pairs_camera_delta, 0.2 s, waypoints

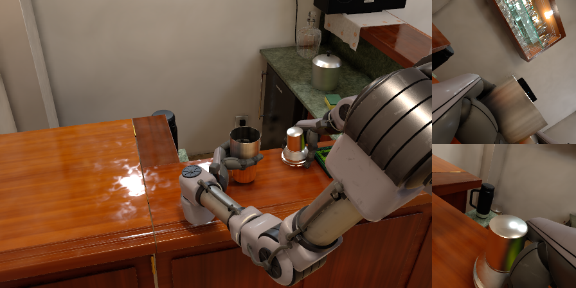R 229 29 1267, -28 85 44, -45 -52 72, 80, tips 15 0 125, 25 95 126, 5 94 125, -12 43 56, -28 40 50. L 92 16 1154, 90 -28 32, 43 52 -74, 48, tips 15 -15 124, 23 -79 125, 5 -76 125, -13 -76 122, -35 -82 109. Base. Camera 757, 1 -83 -57

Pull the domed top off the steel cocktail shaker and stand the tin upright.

R: position x=+0 y=+0 z=+0 grip=-1 thumb thumb_x=+0 thumb_y=+1 thumb_z=+0 index index_x=+0 index_y=+1 index_z=+0 middle middle_x=+0 middle_y=+1 middle_z=+0 ring ring_x=+0 ring_y=+0 ring_z=+0 little little_x=+0 little_y=+0 little_z=+0 | L: position x=+0 y=+8 z=+6 rotation rx=+0.0 ry=-0.5 rz=-0.2 grip=-15 thumb thumb_x=+1 thumb_y=-30 thumb_z=-6 index index_x=+0 index_y=+13 index_z=-1 middle middle_x=+0 middle_y=+8 middle_z=-2 ring ring_x=+0 ring_y=+4 ring_z=+0 little little_x=-3 little_y=+5 little_z=+0 | base forward=+0 left=+0 turn_left=+0.0
